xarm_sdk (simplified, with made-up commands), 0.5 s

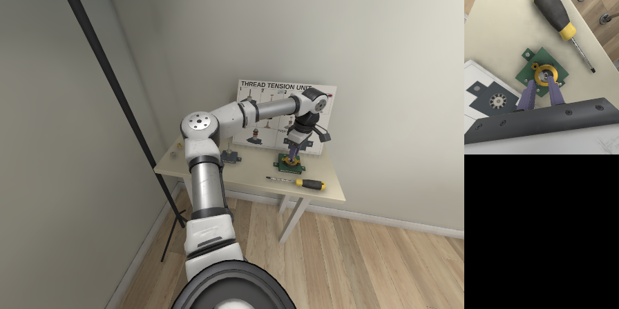R 735 -240 67, 0 0 -100, -72 69 0, 25. Base. Head 1 42. Camera 253 2 496, 74 1 -67, 2 -100 0
arm.set_servo_cartesian([734.6, -239.7, 67.2, 179.9, 0.2, -133.8])
arm.set_gripper_position(194)
base.move(0.0, 0.0, 0.0)
head.move(1.2, 42.2)

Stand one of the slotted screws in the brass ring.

arm.set_servo_cartesian([766.0, -260.7, 63.0, 180.1, 0.4, -113.5])
arm.set_gripper_position(138)
base.move(0.1, 0.1, 0.0)
